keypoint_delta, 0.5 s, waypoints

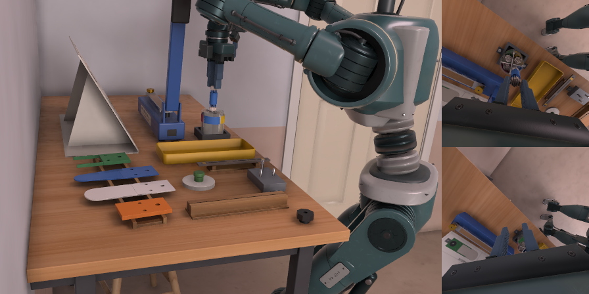R 37 198 1561, 1 100 1, 97 0 -22, 28. L -3 263 1359, 0 100 0, 61 0 -79, 22. Base. Camera 438, 2 32 95, 100 -6 0

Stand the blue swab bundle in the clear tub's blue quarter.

R500500499500500501500500502 L500528500496500504503500497 B500500500
